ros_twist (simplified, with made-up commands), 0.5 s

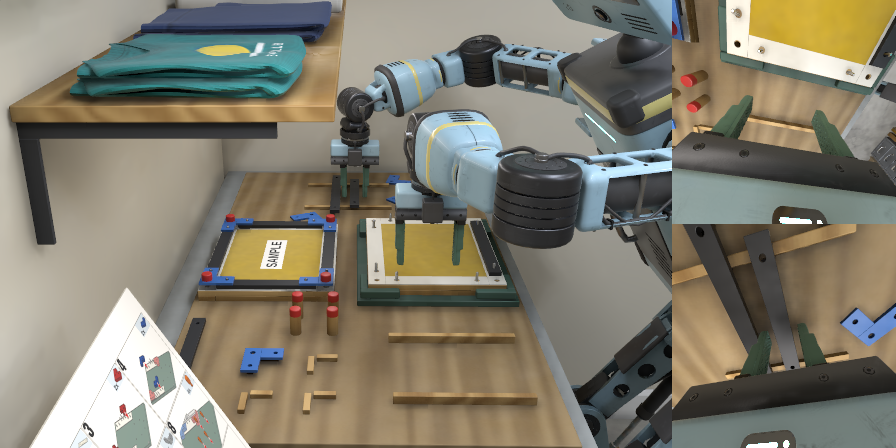R 580 -432 33, 0 0 -100, -100 0 0, 37. L 457 110 121, 0 1 -100, -100 0 0, 80. Base. Camera 576 1239 655, 3 -92 -39, -100 -3 -1

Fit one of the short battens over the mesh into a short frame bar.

right_twist: {linear: {x: 0.000, y: 0.000, z: 0.000}, angular: {x: 0.00, y: 0.00, z: 0.00}}
right_gripper: {position: 0.000}
left_twist: {linear: {x: 0.000, y: 0.000, z: 0.000}, angular: {x: 0.00, y: 0.00, z: 0.00}}
left_gripper: {position: 0.080}
cmd_vel: {linear: {x: 0.000, y: 0.000}, angular: {z: 0.000}}
